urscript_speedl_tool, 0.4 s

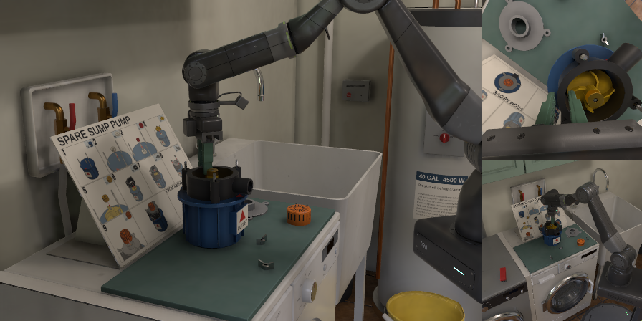R -82 366 1269, 0 100 0, 36 0 -93, 21. Camera 530, 0 27 96, 100 1 0

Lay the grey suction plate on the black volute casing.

speedl(in_tool([0.017, -0.012, -0.073, 0.00, 0.00, 0.00]), a=5)
rq_move(114)
